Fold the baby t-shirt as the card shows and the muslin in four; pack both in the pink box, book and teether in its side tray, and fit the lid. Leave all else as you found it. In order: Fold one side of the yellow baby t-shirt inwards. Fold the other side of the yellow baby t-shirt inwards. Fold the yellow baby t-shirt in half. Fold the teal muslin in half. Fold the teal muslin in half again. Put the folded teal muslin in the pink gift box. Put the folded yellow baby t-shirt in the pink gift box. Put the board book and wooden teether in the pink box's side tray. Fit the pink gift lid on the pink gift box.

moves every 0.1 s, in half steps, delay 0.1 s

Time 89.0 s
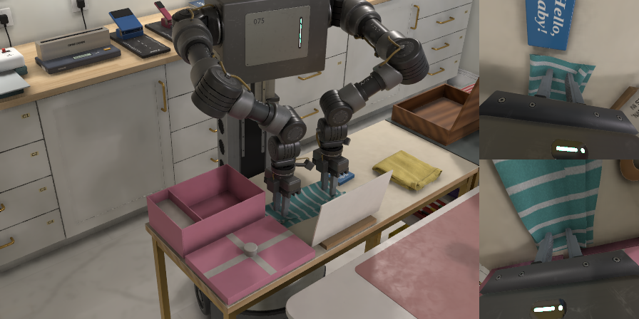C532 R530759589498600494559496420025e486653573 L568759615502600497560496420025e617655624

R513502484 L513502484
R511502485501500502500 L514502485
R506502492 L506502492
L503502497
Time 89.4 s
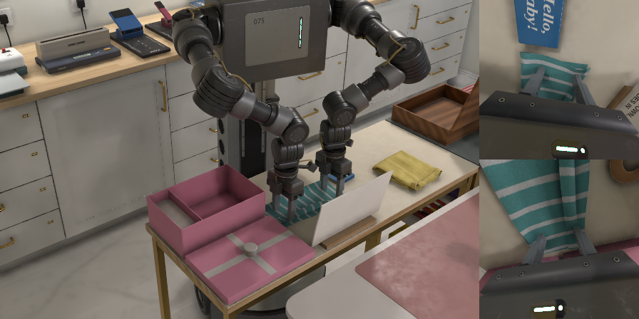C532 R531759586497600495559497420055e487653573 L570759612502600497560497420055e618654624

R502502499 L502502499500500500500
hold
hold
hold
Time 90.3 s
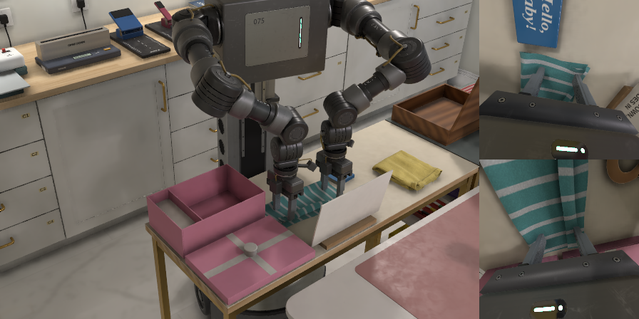C532 R531758586499600493559495420055e486652573 L570759612501600498560497420055e618654625

hold
R500500500
hold
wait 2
R498500501502500499497
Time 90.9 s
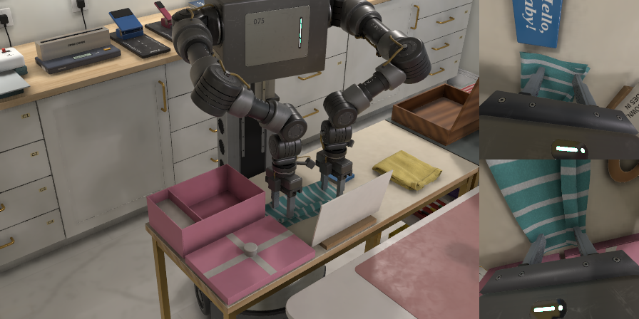C532 R531757587500600492559494420055e486652573 L570759612501600498560497420055e618654625

R498500501503500500500
R497500503503500503497
R500500503503500503500
R500500503503500503497
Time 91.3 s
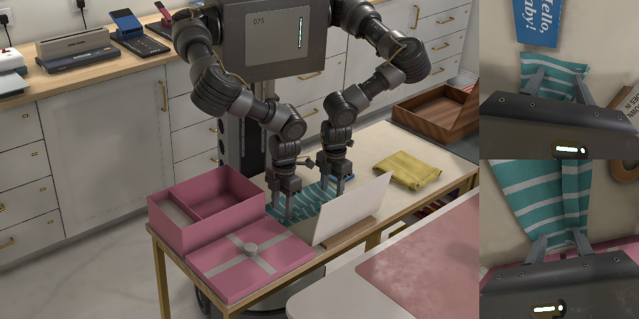C532 R530757587499600493559495420050e486652573 L570759612501600498560497420055e618654625

R500504500
R500508500503500500497
R500510500
hold
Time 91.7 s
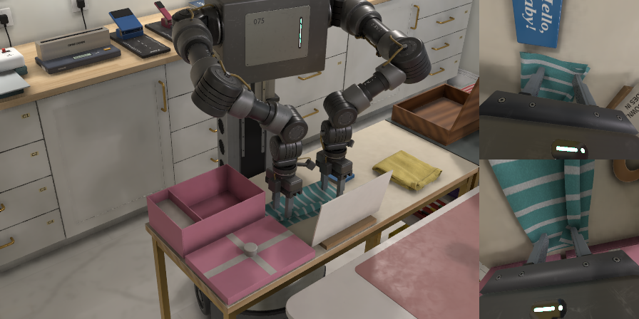C532 R530758587498600495559497420044e486653573 L570759612501600498560497420055e618654625

R500502500500500500497
hold
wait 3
R500502500
R500504500
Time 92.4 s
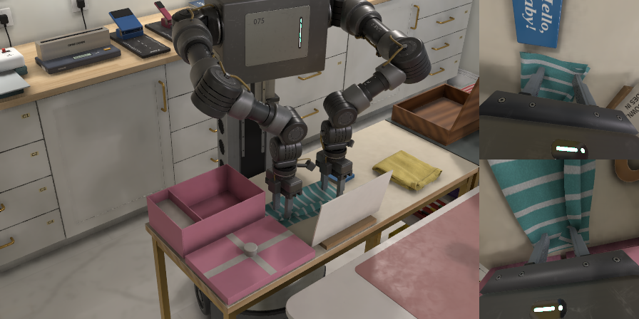C532 R530758587498600495559497420041e486653573 L570759612501600498560497420055e618654625

R500506500
R499506498
R499508498
hold
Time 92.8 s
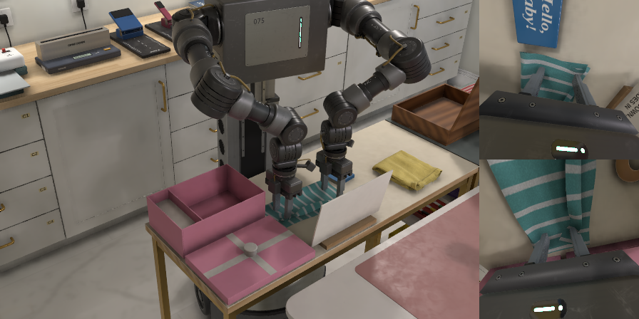C532 R530759587498600495559498420041e486654573 L571759612501600497560497420055e618654625

R499506498
R500506500498500501500
hold
hold
R500504497500500500536 L502502499500500500515
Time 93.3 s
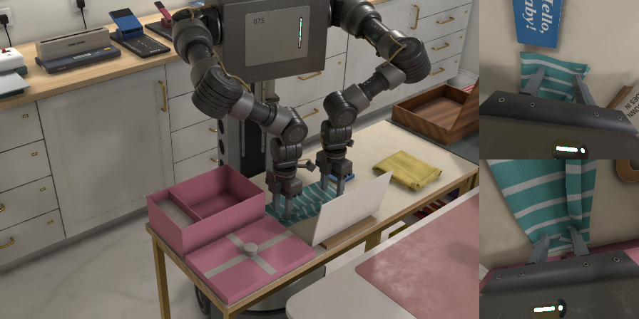C532 R530759587497600496559498420041e486654573 L570759612501600497560497420055e618654625

R507504489 L503502495
R513504481500500500500 L506504492
R514504483 L506504492
R511504488 L505504493
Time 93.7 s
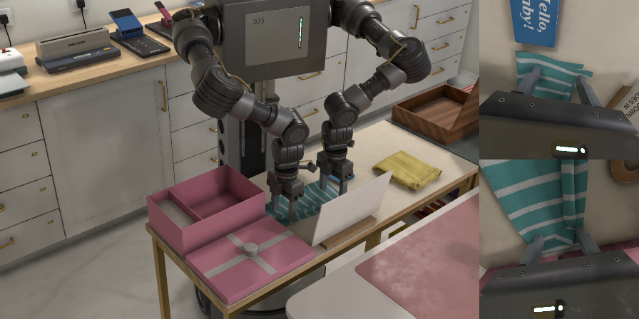C532 R532759585497600496559498420070e487654573 L571759611501600498560498420070e619654625

R506504492500500500500
hold
hold
hold
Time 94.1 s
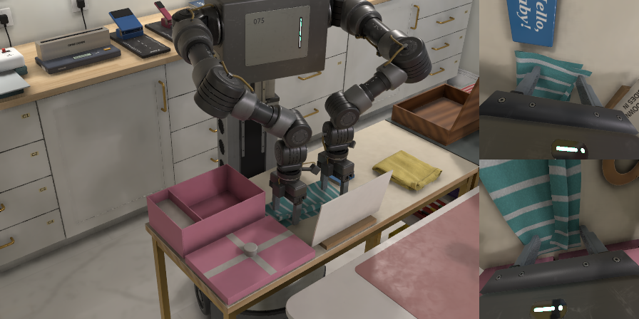C532 R533759584497600497559499420077e488654574 L571759611501600498560498420070e619654625

hold
R502500499 L503494497
R502494499 L503486497498500501500
R502484499 L500474497497500503500
R500476500498500501500 L498466501497500503500
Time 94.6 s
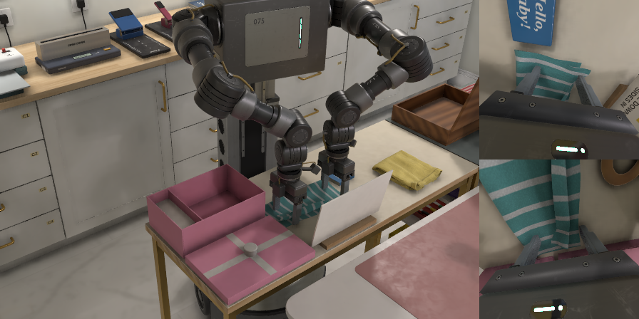C532 R533758584497600497559499420077e488653574 L572757611500600498560498420070e620653625

R498472501 L497464503495502504500
R498474501 L493470501495502507500
R498474501 L486474496497500508500
R497474503502500499500 L479476494497500508500
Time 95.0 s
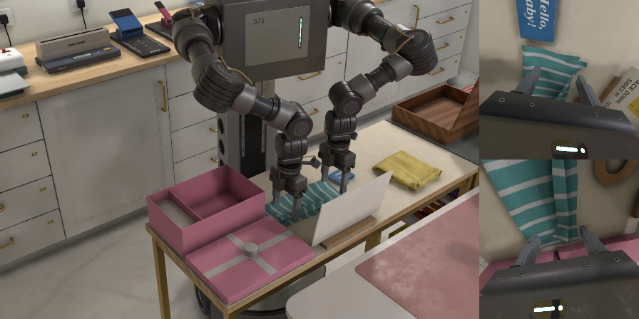C532 R533753584496600496559499420077e487650573 L571750611497600495559497419070e623649626

R492476507 L468478493497500508500
R488476510503500497500 L461480494497500508500
R485478513 L454484492495500507500
R484480511502500499500 L454488489495500507500
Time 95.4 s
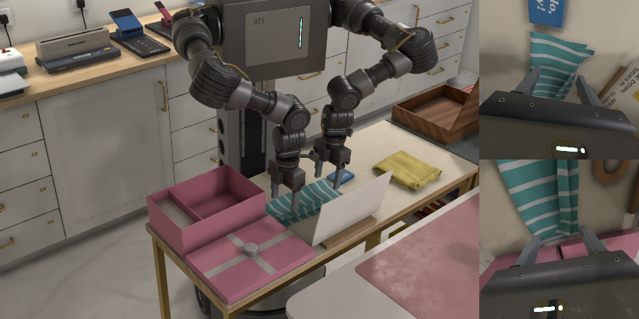C532 R531748585498600497559499420077e485646572 L564746609491599492559499419070e623647626

R486486512502500499500 L459494493e477496488
R491490508 L471496493498500504500
R495494504502500499500 L483498496
hold
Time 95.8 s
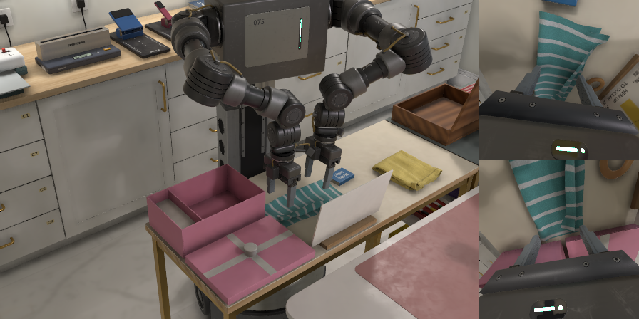C532 R529745587499600498560499420077e481644572 L557745608488599490559499420070e618647624

hold
hold
hold
R505500503500500500497 L506500500500500500497
R512500505 L516500500
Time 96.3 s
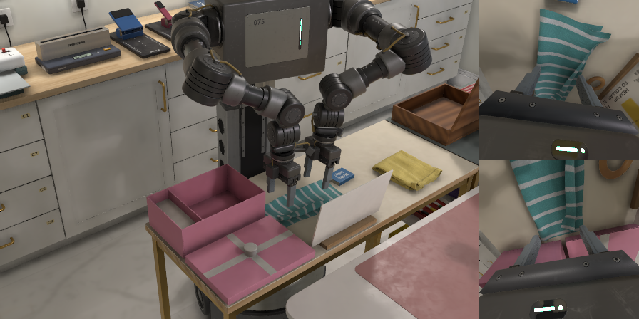C532 R529745587499600498559499420077e480644572 L557745608488599490559499419070e618647624

R521500506502500499500 L524500498498500501500
R528502505503500497500 L531500497500500503497
R532502504503500497497 L536502496500500503500
R534502505502500496500e522498505 L537504494498500504497
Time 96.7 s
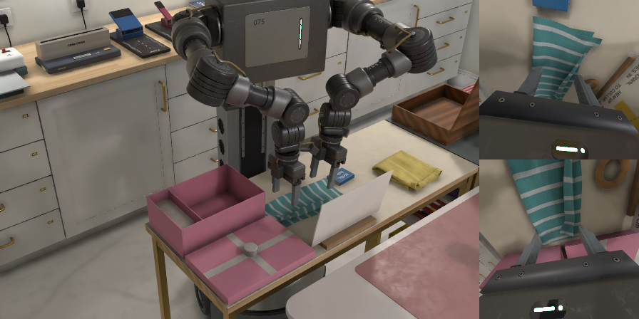C532 R533745588500600500559500420071e483645572 L562745607487599490559500419064e622647626

R534502505502500496497 L537504494
R532504507503500497500 L537504494498500501497
R530506504503500497497 L532504494498500501500
R528506502502500496500 L528506492498500504497
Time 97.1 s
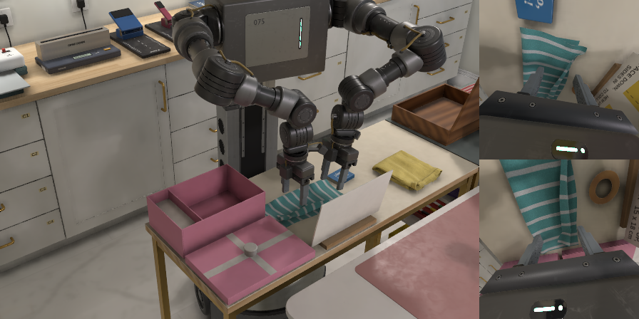C532 R540746589502600501559500420065e488645573 L569746606485598489559500419058e630648629

R524508500502500496497 L522508492
R523512502 L519510492498500501497
R521520500502500499497 L516516491498500501500
R520528499 L513526491498500501497
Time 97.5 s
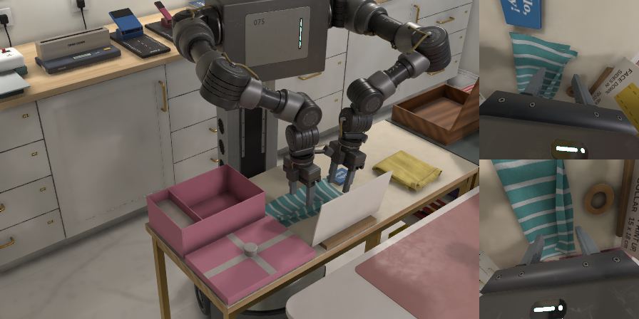C532 R545748589504600503559500420059e491647574 L573747604483598488559500419052e634649632

R513532497500500500497 L510532494e501516502
R506532498 L505534496500500500497e496516498
R500528500500500500497 L502530499e493522498
R498524501 L500524500500500500497e498520501
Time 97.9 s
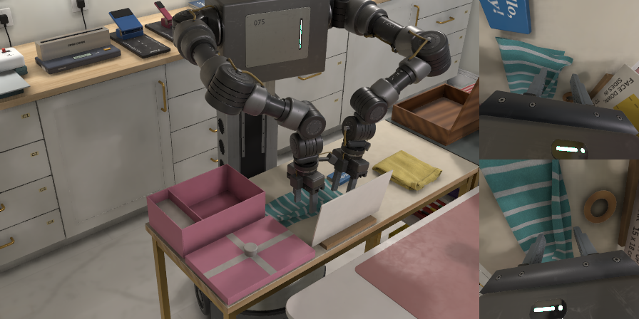C532 R547754589504600503559500420053e494652575 L575754603483598488559500419046e635653633

R500518500500500500497 L500520500
R500514500 L500514500500500500497
R500508500500500500497 L500508500
hold
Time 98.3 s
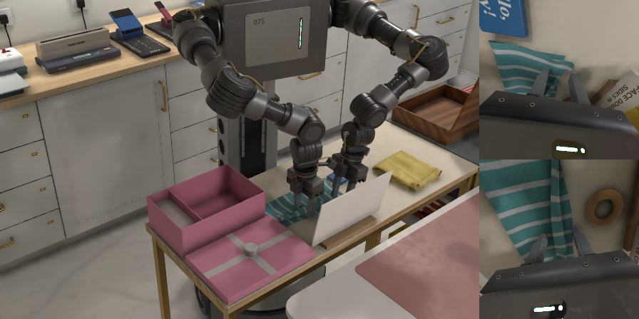C532 R547758589504600503559500420047e494655576 L575758603483598488559500419040e634656633

R500498500499500498497
hold
hold
L500500500500500500497
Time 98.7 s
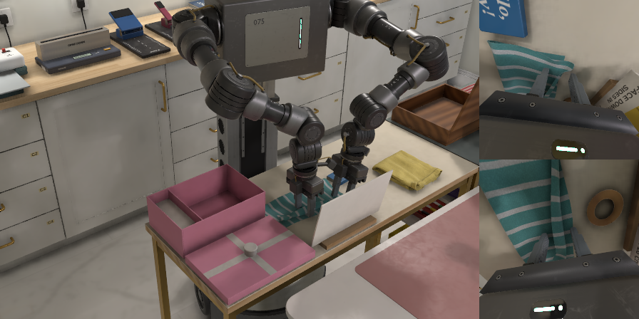C532 R547758589504600503559500420044e494655576 L575758603483598488559500419040e634656633

R502500499
R502500496 L500500500500500500497
R503500495501500502497
R505500493 L498500501500500500497
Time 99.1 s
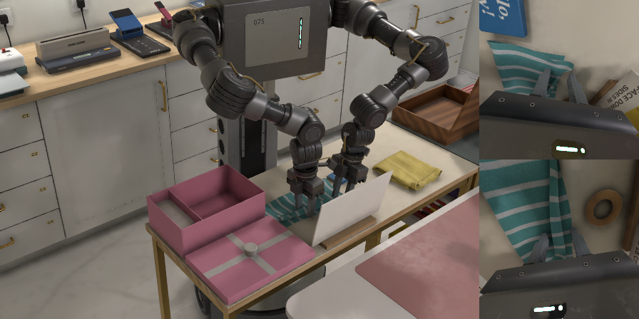C532 R547758588504600503559500420044e494655576 L575758603483598488559500419034e634656633

R507500489
R507500486498500501500 L500500500500500500497
R505500485
R504500483 L500500500500500500497
